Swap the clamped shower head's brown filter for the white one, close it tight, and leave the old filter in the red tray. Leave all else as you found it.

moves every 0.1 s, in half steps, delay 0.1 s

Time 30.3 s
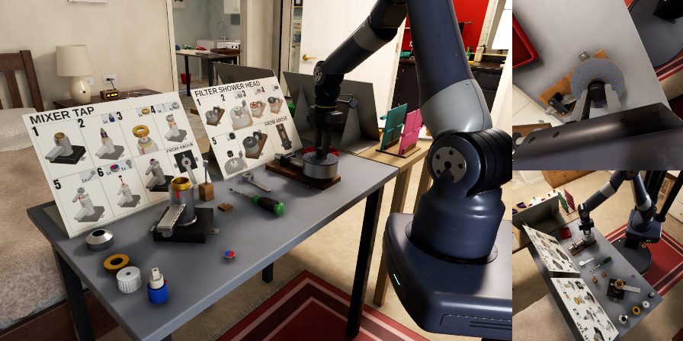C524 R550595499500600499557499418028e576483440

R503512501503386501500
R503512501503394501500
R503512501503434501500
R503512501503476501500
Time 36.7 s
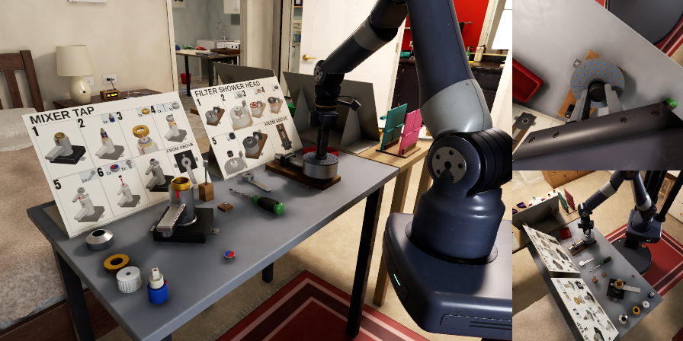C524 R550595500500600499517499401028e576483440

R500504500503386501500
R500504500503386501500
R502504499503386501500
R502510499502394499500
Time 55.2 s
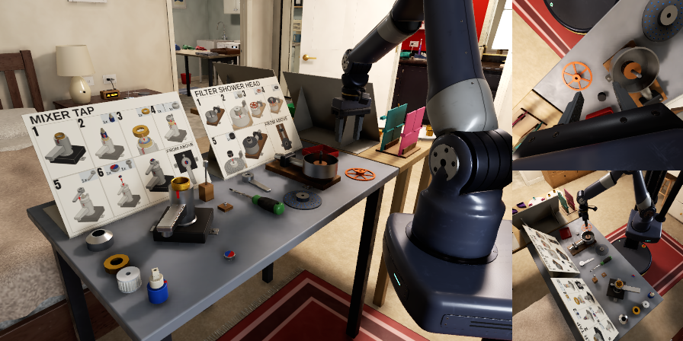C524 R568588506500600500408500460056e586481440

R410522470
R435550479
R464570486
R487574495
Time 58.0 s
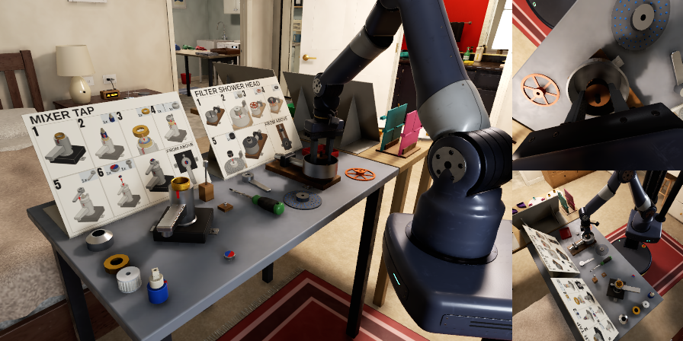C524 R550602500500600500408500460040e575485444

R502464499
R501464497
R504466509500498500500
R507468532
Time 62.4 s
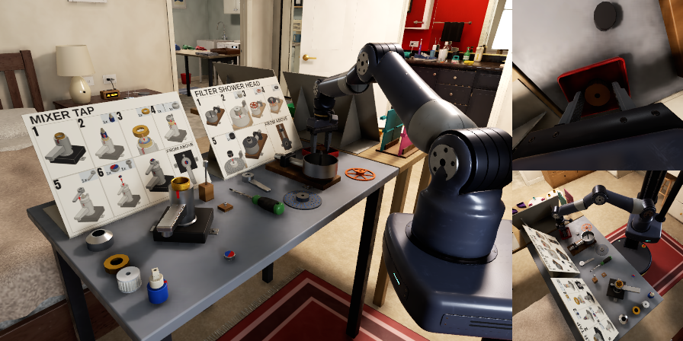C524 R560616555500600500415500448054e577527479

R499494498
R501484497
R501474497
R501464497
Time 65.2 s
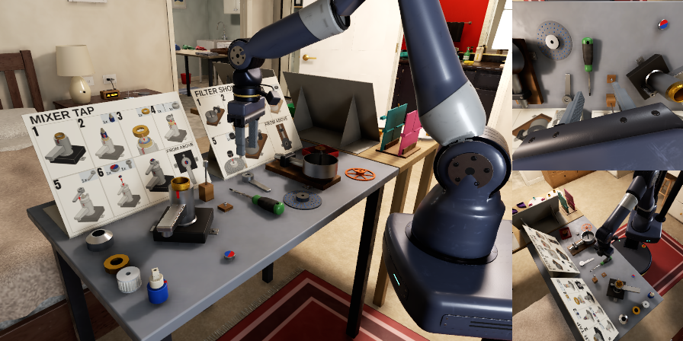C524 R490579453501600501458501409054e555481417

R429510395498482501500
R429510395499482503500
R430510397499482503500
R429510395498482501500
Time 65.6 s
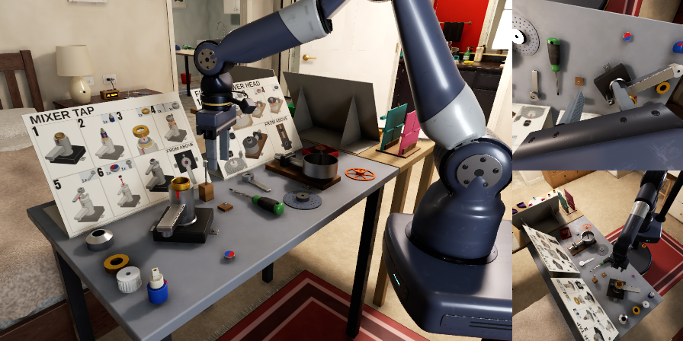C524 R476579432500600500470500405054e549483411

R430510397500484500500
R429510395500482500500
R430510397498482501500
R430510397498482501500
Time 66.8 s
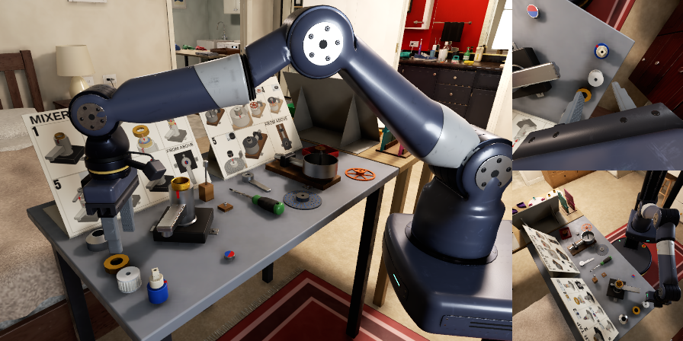C524 R440595380501600501499501400054e520510388

R503554501
R503538501
R501520502
hold
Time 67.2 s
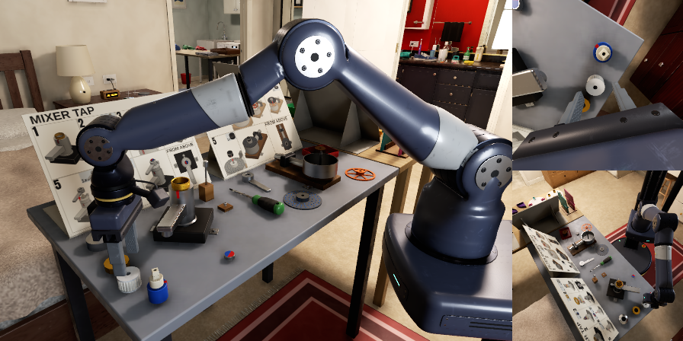C524 R440606380501600500499500400054e517514388

hold
R503500501
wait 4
R503500503
R504500505
hold
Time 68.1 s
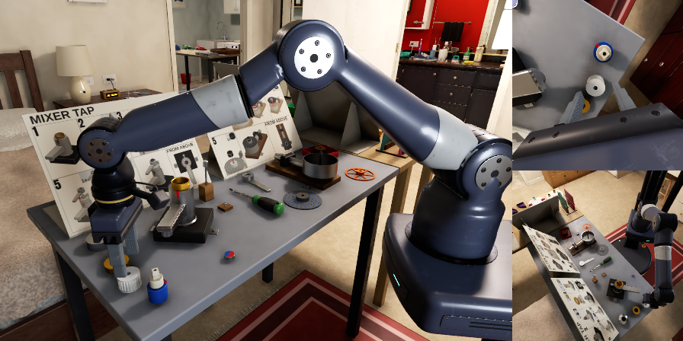C524 R440606381500600500499500400054e517514388

hold
hold
R502514504
R499526507
R497534508
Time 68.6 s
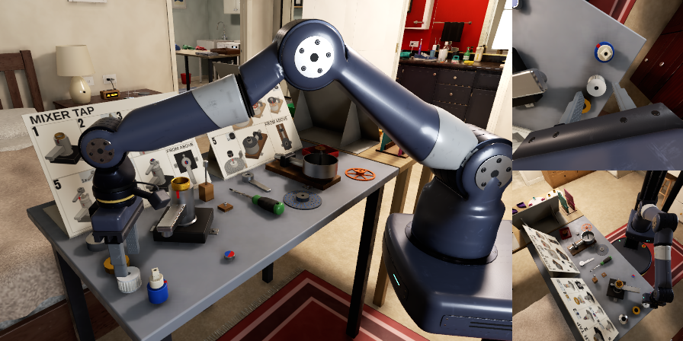C524 R440608381500600500499500400054e516516388

R499532507
R500528504
R501522502
R501520502
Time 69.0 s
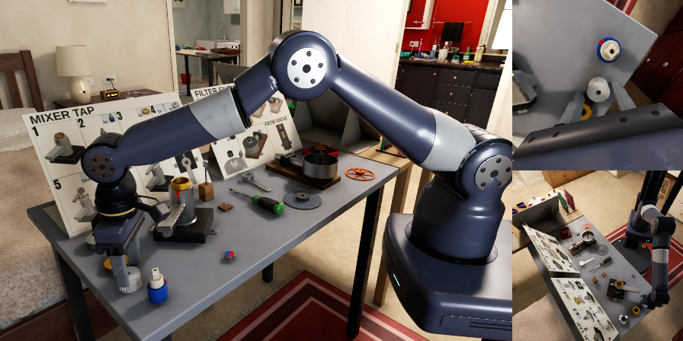C524 R439614382501600500499500400054e515519388

R501516502
R501508502
R503504501
hold
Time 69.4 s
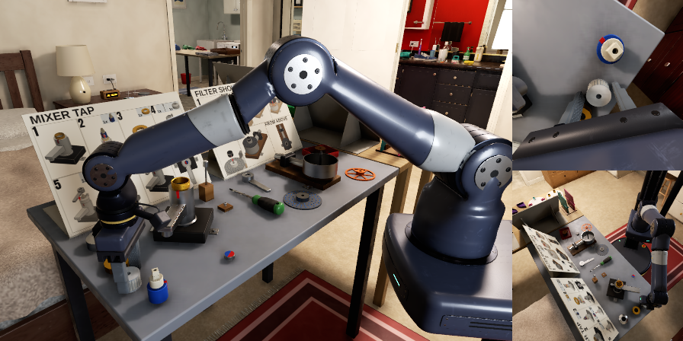C524 R439617382500600500499500400054e514520388

hold
hold
R503500501500500500477
hold
hold
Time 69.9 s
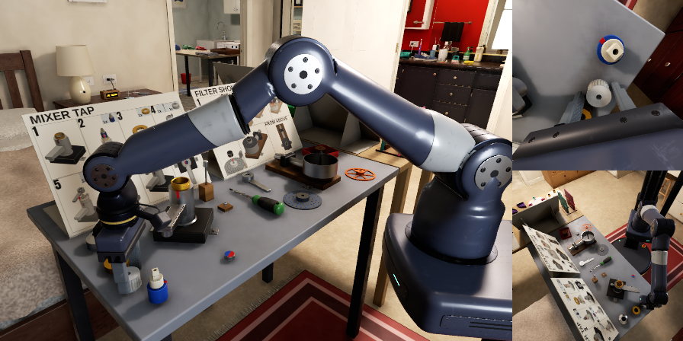C524 R439617382500600500499500400049e514520388

hold
hold
hold
R500492500498504501500
R501474502498508501500
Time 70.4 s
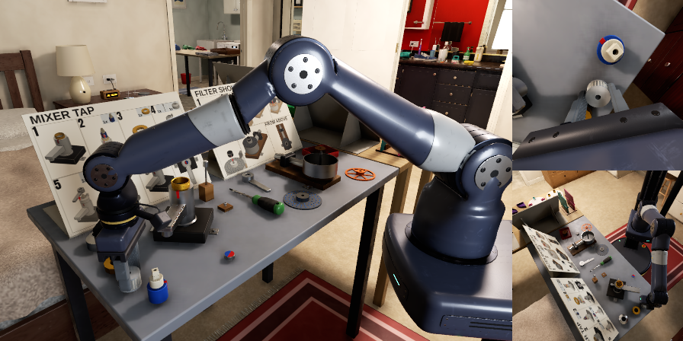C524 R439617382501600500499500400040e514520388

R503450501501516502500
R503426501500524500500
R505410502500528500500
R507406508500530500500
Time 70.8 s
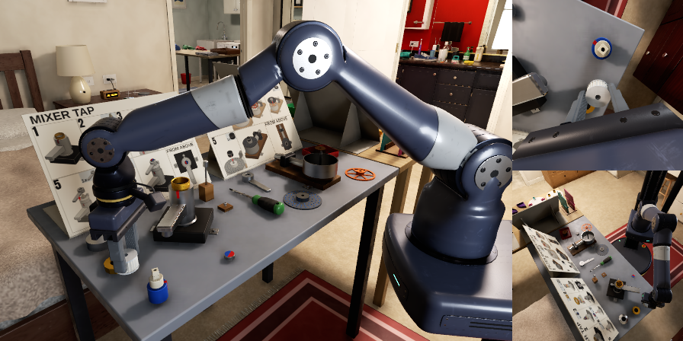C524 R439602382500600500482500402040e518512389

R522412523500530500500
R544430545499530498500
R562452563499528498500
R572480576500522500500
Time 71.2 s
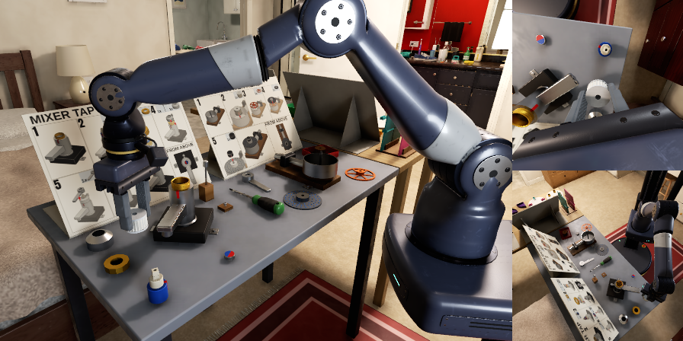C524 R446587389500600500463500407040e525503392

R577496583500518500500
R579502582502516499500
R581502583502516499500
R581502583500516500500
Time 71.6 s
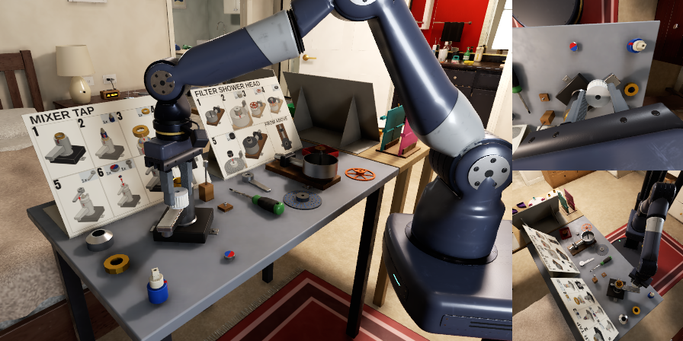C524 R462585407500600500450500413040e537491399

R582502585499516498500
R580502584501516497500
R580502584502516499500
R580512584500516500500
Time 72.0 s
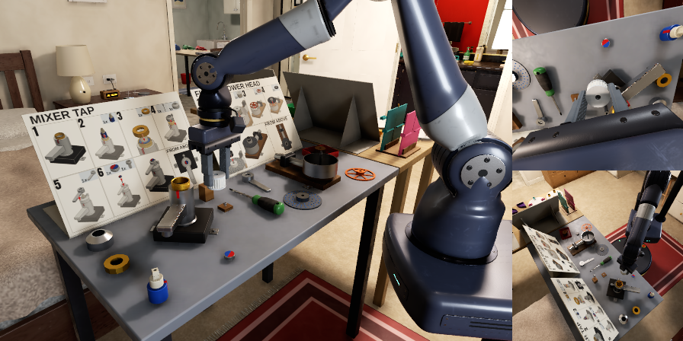C524 R480584425500600500440500420040e548483407

R580512586500518500500
R579512582502516499500
R579512582502516499500
R580512584502516499500
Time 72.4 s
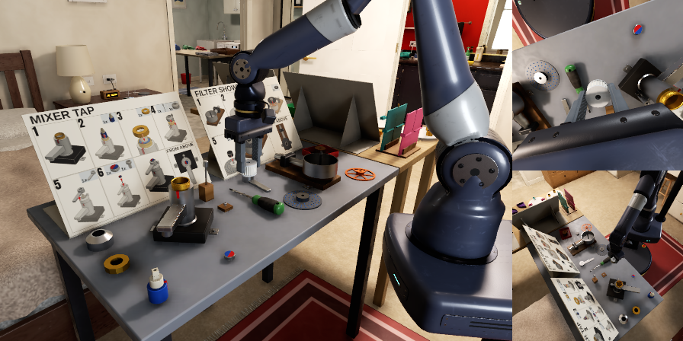C524 R497584444500600500430500428040e559479412

R580512586500516500500
R581512583500516500500
R579510582502516499500
R580510584501518497500
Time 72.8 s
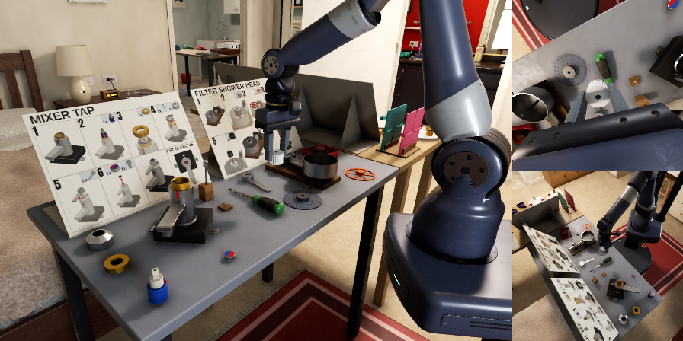C524 R517584464499600500421499439040e568476420

R580512584501518497500
R579514582502516499500
R579512582502516499500
R580510584500516500500
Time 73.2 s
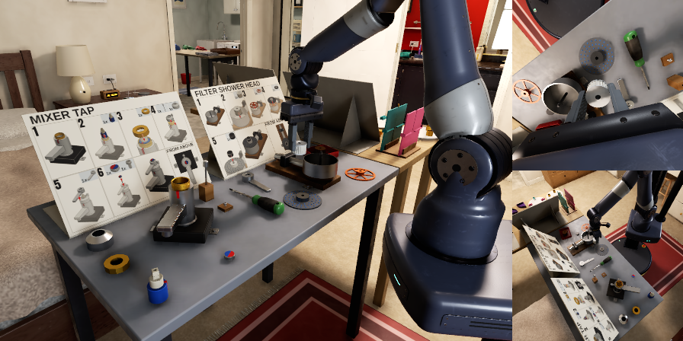C524 R534585483500600500413500450040e574477427

R574512580500514500500
R569514573502514499500
R552520554501512497500
R530530531
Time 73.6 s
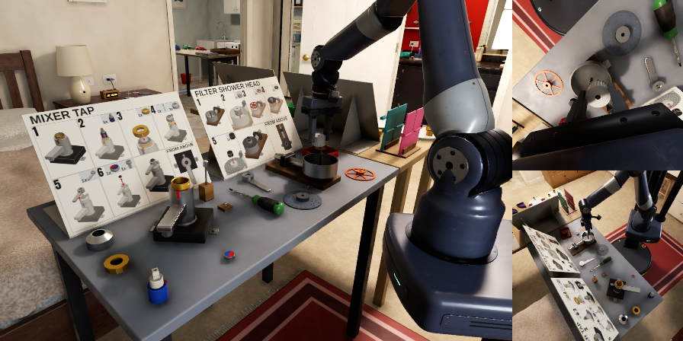C524 R548585497499600500409499458040e577479433

R512530513502502499500
hold
hold
hold
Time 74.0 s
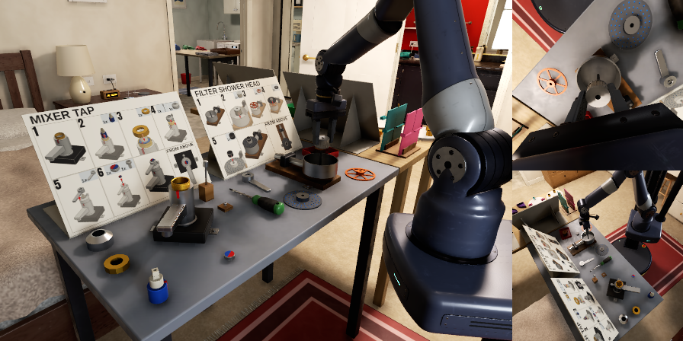C524 R550588500500600500408500460040e578481437

hold
R500512500
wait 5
R499514498
R498518496
R498520496
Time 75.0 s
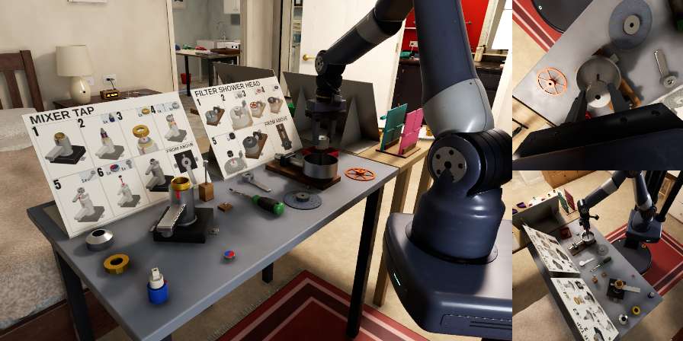C524 R550588500500600500408500460040e578481437

hold
hold
hold
R501516497
R500522496
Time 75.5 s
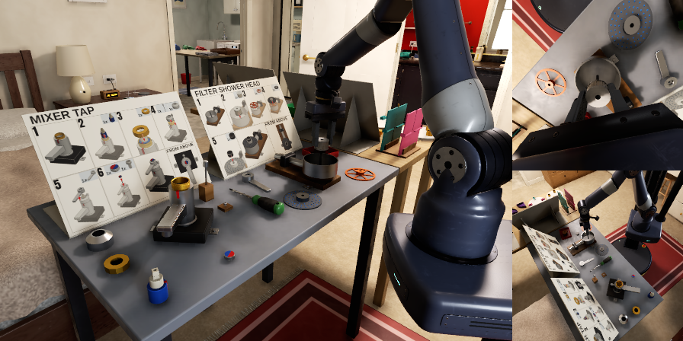C524 R550589500500600500408500460040e577481437

R500526496
R501528497
R502528499
R500532500
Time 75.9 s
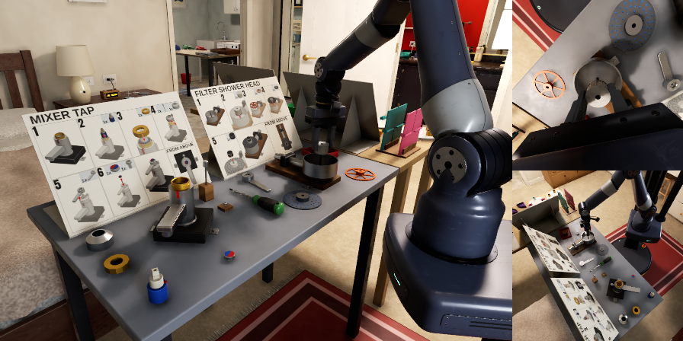C524 R550593499500600500408500460040e577482438

R500540500
R499550498
R500552500
R500550500
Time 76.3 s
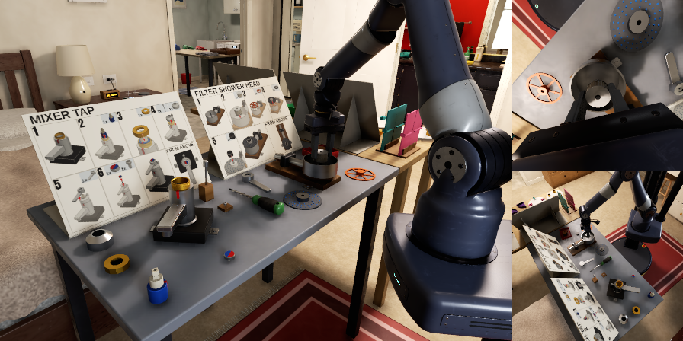C524 R550601499500600500408500460040e575485443

R502546499
R501538497
R499532498
R500526500
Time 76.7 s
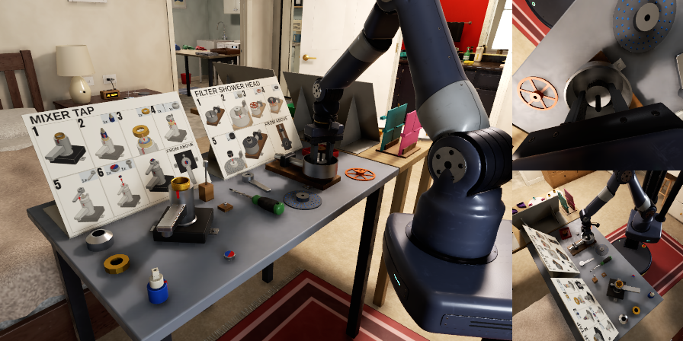C524 R550607499500600500408500460040e574487446

R500520500
hold
hold
R500512500500500500514
R500512500500500500513
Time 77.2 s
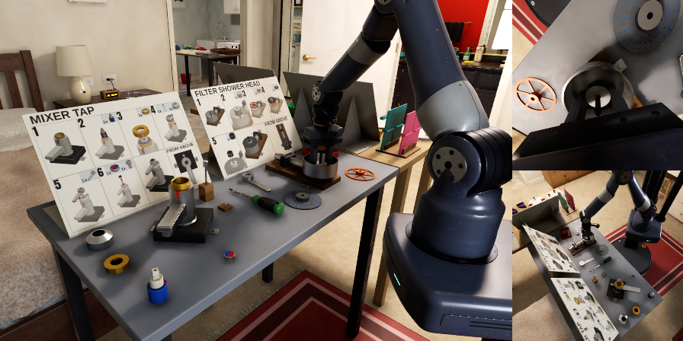C524 R550608499500600500408500460040e573488447

hold
hold
R501500497
R501482497
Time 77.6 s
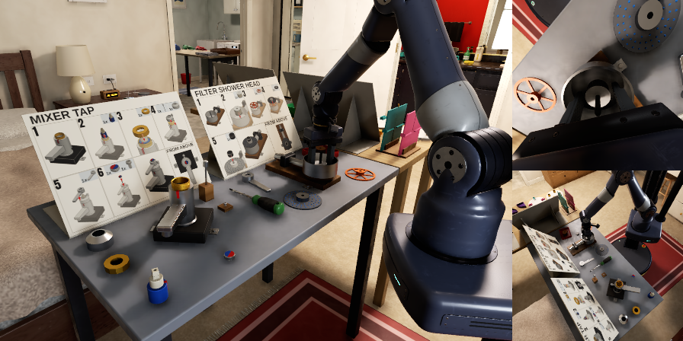C524 R550608499500600500408500460053e573488447

R501460497
R500440500
R514436503
R537448511
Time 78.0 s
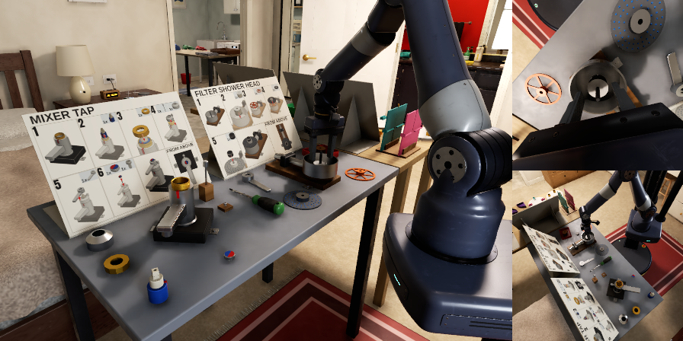C524 R550598499500600500408500460053e575484441

R566470523
R593500533
R606522537
R608532536
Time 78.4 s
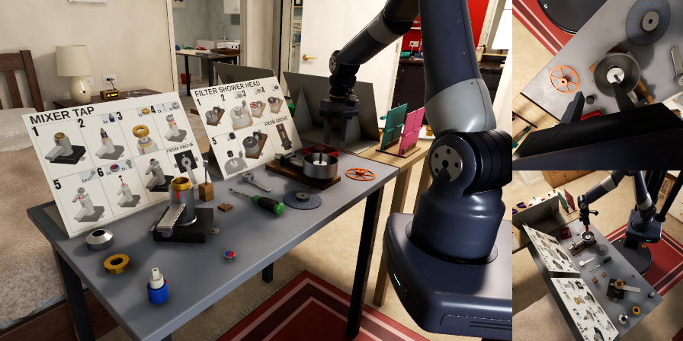C524 R564589504500600500408500460053e583481439

R595546532
R573568526
R545582516
R520588507
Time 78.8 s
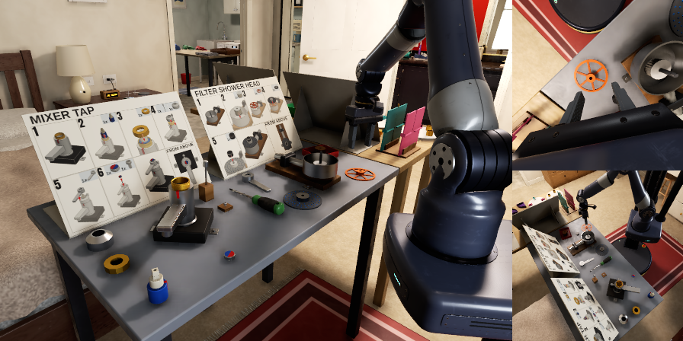C524 R585599511500600500408499460053e591487449

R504580500
R502562499
R500540500
R499522498
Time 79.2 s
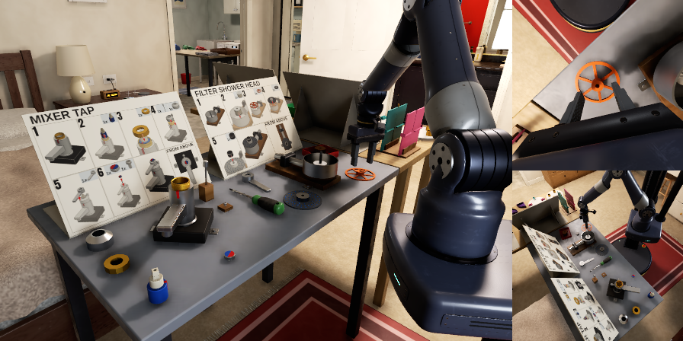C524 R587611512500600500408500460053e591491455

hold
hold
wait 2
R500524500500500500490
R500538500
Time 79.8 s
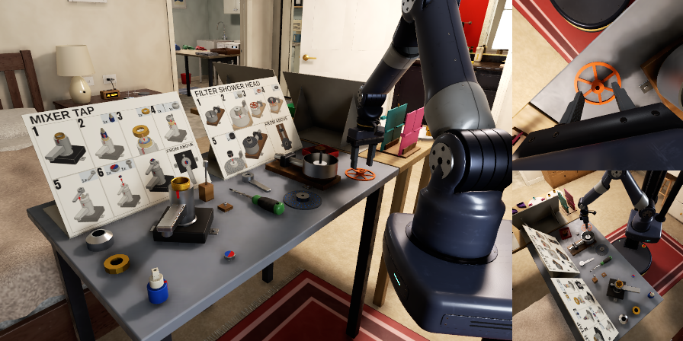C524 R587613512500600500408500460052e591492456

R500538500
R499532498
R499522498
hold
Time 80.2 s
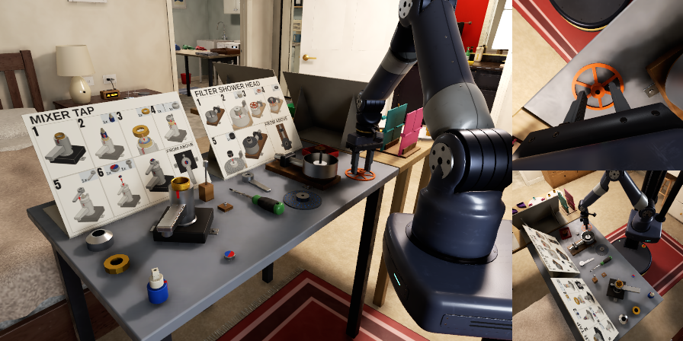C524 R587618512500600500408500460043e591495459

hold
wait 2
R499512498500500500472
hold
hold
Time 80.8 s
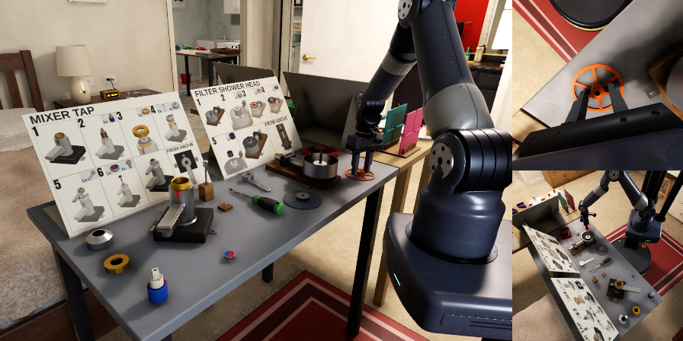C524 R586618512500600500408500460030e590495459

R502510499
hold
hold
R499500498
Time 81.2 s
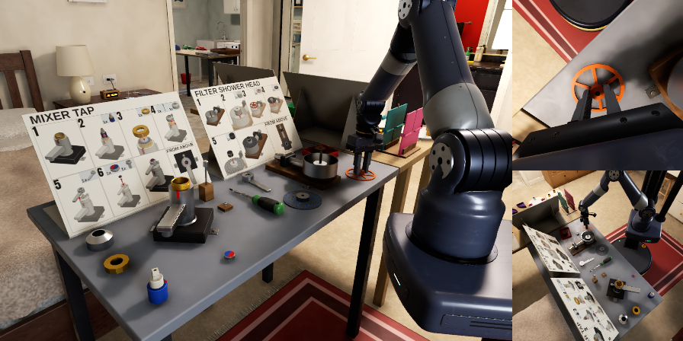C524 R587618512500600500408500460024e591495459

R499482498
R499456498
R499430498
R497416497
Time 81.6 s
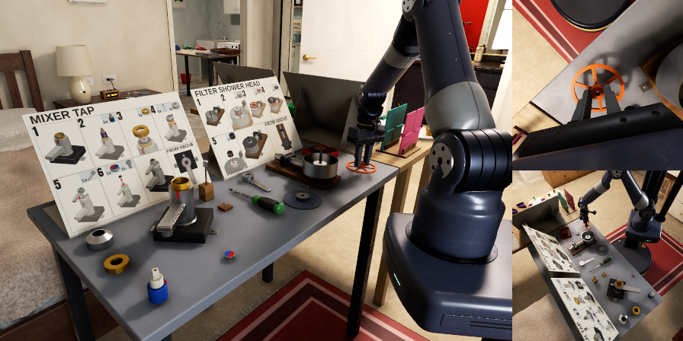C524 R587609512500600500408500460024e591491455

R492412497
R470424491
R436448476
R407476469
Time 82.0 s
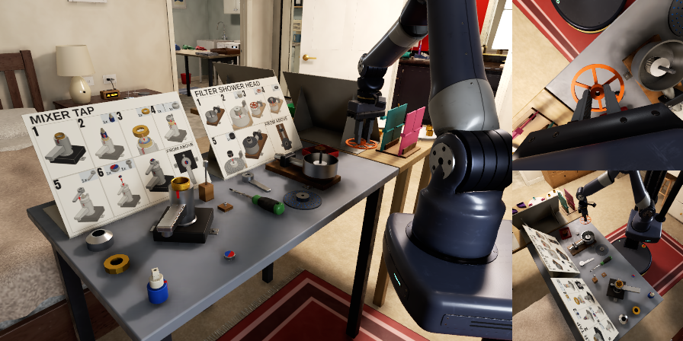C524 R582589511500600500408500460024e591483444

R391498465
R391512465
R398516466
R422522473
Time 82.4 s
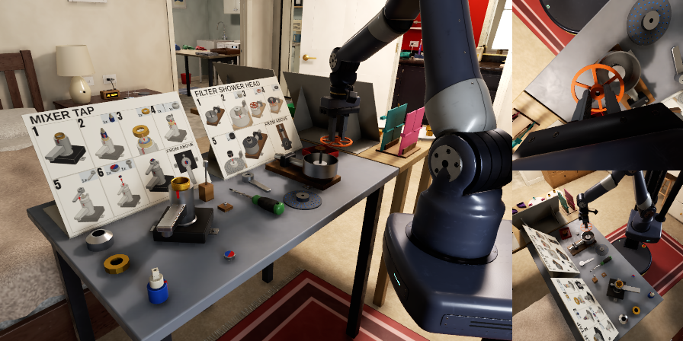C524 R559587503501600500408501460024e582480438

R452532483
R480532493
hold
hold
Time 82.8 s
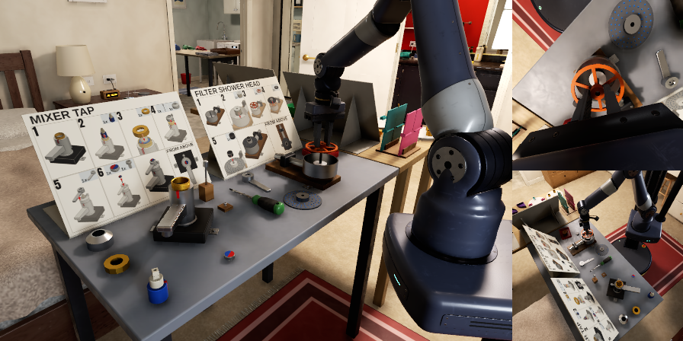C524 R550590500500600500408500460024e577482438

hold
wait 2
R501518497
R500524496
R501526497
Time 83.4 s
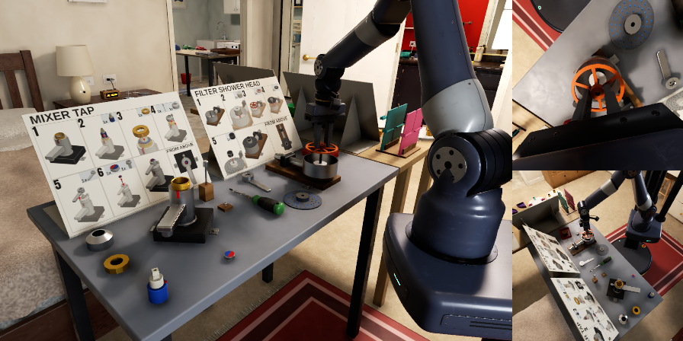C524 R550592500500600500408500460024e577482439

R499526498
R499526498
R500526500
R502534499
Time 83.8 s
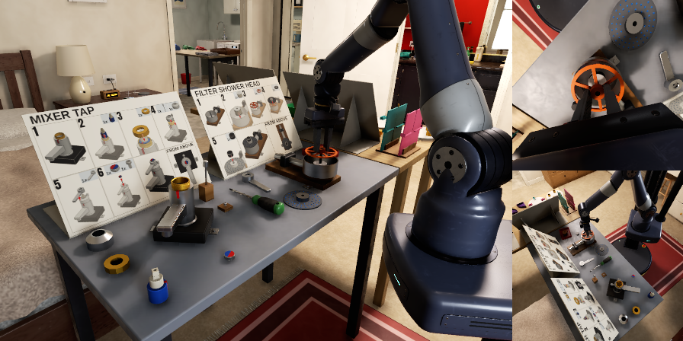C524 R550594500500600500408500460024e576483440

R502542499
R500542500
R500536500
R499530498
